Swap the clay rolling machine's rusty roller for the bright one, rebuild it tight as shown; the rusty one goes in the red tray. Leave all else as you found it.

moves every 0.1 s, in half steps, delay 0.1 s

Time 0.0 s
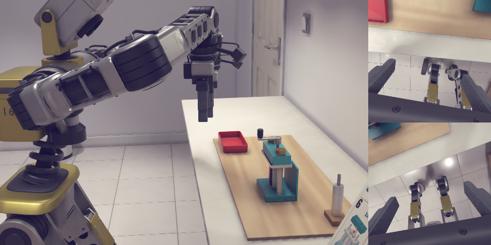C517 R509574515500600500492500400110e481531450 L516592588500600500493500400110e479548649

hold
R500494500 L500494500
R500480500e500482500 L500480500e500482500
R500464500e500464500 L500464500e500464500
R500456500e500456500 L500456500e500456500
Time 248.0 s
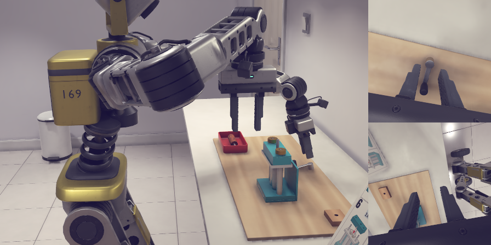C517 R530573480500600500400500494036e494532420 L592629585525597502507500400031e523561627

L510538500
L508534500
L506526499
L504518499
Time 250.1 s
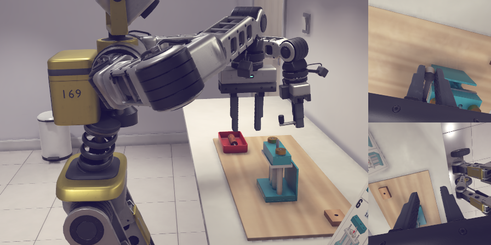C517 R530573480500600500400500494036e494532420 L577598563510600501506500400017e526546621

L423496403499502512500
L435500420500500510500
L453500441500500508500
L475500469
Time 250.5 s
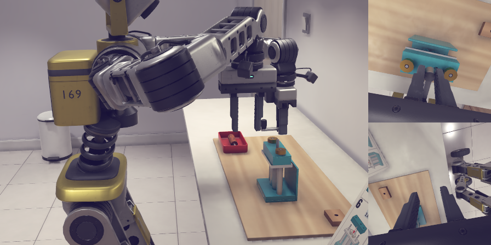C517 R530573480500600500400500494036e494532420 L561597544502600501505501400017e529545610

hold
L500500500498500501500
hold
hold
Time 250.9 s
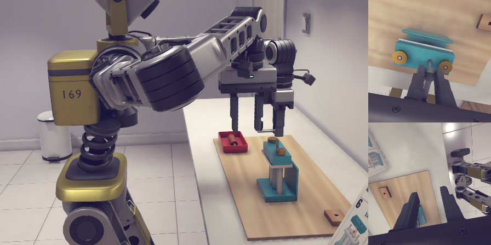C517 R530573480500600500400500494036e494532420 L559597542500600500505500400017e530545608

L500506500
L502512500
L502516500
L500516498
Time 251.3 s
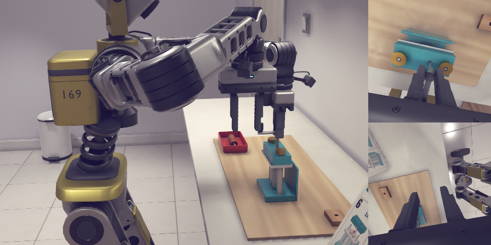C517 R530573480500600500400500494036e494532420 L560598542500600500505500400017e530546608

hold
L500502500
hold
hold
L500508500
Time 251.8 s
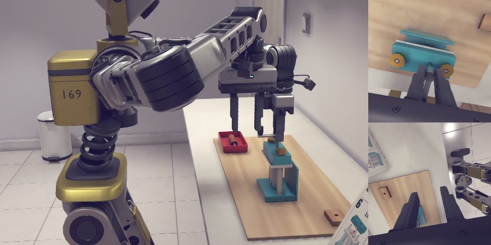C517 R530573480500600500400500494036e494532420 L559600542500600500505500400017e530547608

L500516500
L500516500
L500514500
L500518500
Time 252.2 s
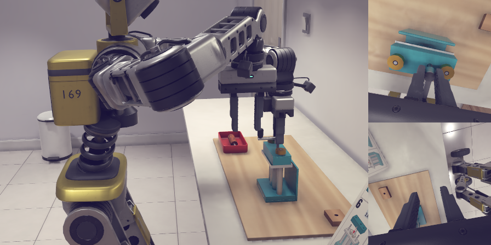C517 R530573480500600500400500494036e494532420 L560602542500600500505500400017e530548608

L500522502
L500522502
hold
hold
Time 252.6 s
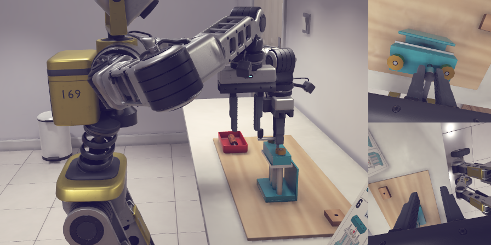C517 R530573480500600500400500494036e494532420 L559602542501600500505500400017e530548608

L500514500
L500506500
L500500500
L500494500
hold
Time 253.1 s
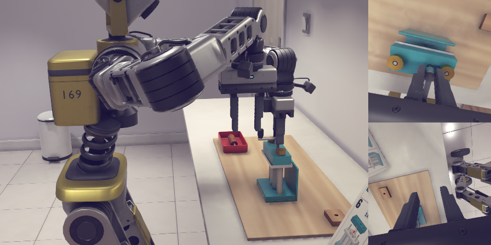C517 R530573480500600500400500495036e494532420 L560602542500600500505500400017e530548608

hold
L498498500
L500500500500500500512
L500502500
hold
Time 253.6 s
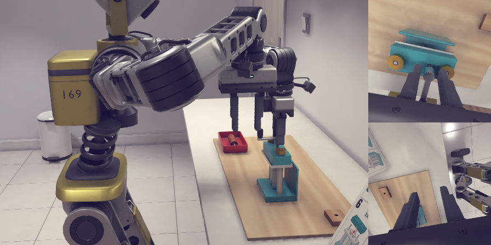C517 R530573480500600500400500494036e494532420 L560602542500600500505500400029e530548608

hold
L500498500
L498480500
L498456501500500500504
L497436505e499464504
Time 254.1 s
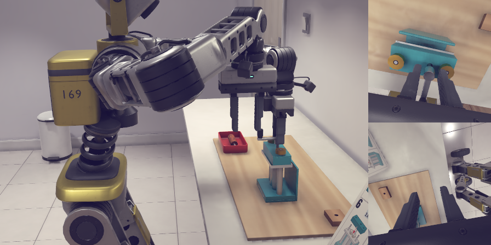C517 R530573480500600500400500494036e494532420 L559600542500600500505500400029e530548608

L492424515500500500525e498458510
L474428537e491464539
L456440561500500500523e481468568
L446452579
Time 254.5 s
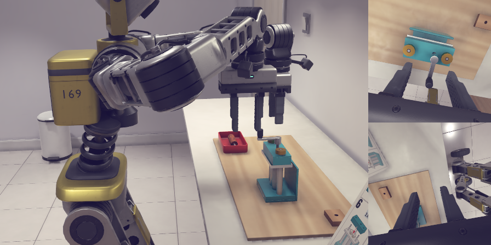C517 R530573480500600500400500494036e494532420 L557585546500600500505500400058e529540612

L437462588500500502508
L434474591
L436484592
L447492575502500500500
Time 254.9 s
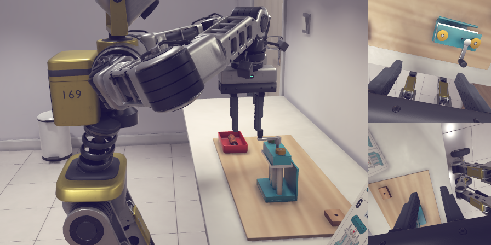C517 R530573480500600500400500494036e494532420 L542576567500600499505499400089e518537636

L460498554
L479500528
hold
L500502502
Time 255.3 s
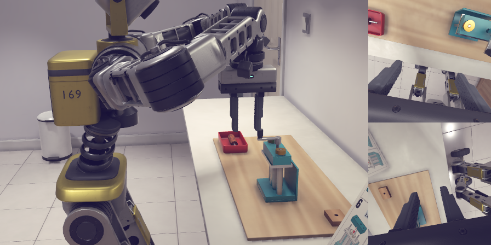C517 R530573480500600500400500494036e494532420 L535575576501600500505500400089e513537643

hold
hold
L500500500
hold
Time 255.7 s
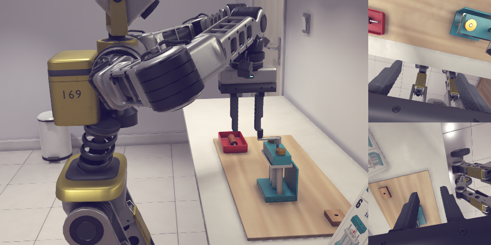C517 R530573480500600500400500494036e494532420 L535576577500600500505500400089e513537643

hold
hold
hold
hold
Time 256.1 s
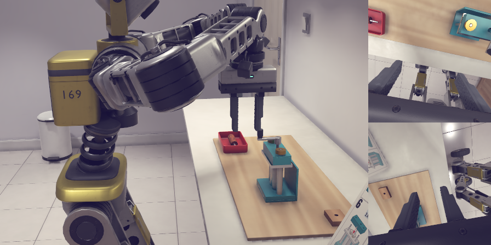C517 R530573480500600500400500494036e494532420 L535576576500600500505500400089e513537643

done
